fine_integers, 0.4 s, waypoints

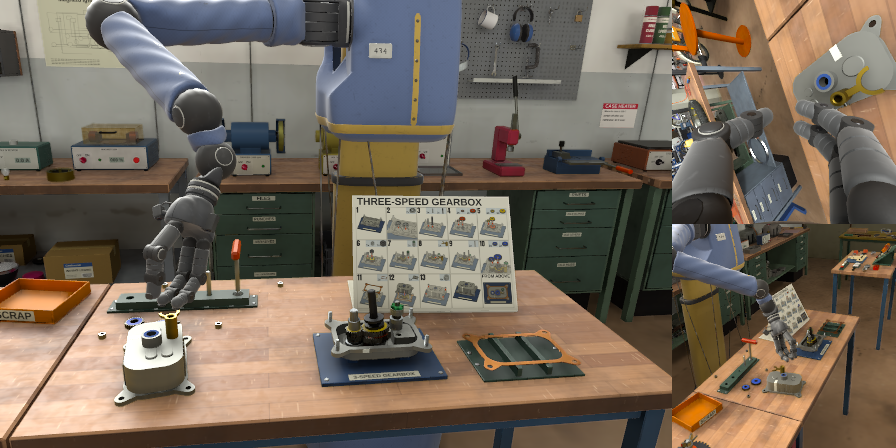R 858 -511 169, 60 -27 -75, -68 32 -66, 28, tips 0 -26 177, 15 24 178, -15 25 178. Base. Camera 1659 -273 552, -95 6 -31, 6 100 2
85849,-51134,16852,-14134,22159,-8235,2799,0,-2612,17670,1517,2415,17764,-1517,2458,17771,0,0,0

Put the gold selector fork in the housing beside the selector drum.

85818,-52496,16875,-8771,26001,-5160,2807,0,-2553,17597,1517,2425,17761,-1517,2469,17767,-4,-4,-3
